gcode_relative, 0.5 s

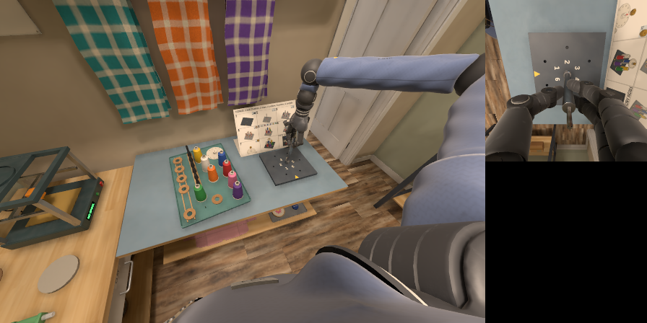R 685 -502 187, 0 0 -100, 100 -8 0, 4, tips 0 -15 176, 15 10 177, -15 13 177. Base. Camera 131 -35 764, 65 -21 -73, -31 -95 0

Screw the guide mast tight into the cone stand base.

G91 G1 X-0.1 Y0.4 Z0.1 A-0.2 B-0.1 C-9.7 S8.8
M100 (thumb) 0.0 -11.9 3.5
M100 (index) 0.0 6.4 1.4
M100 (middle) 0.0 9.3 2.7
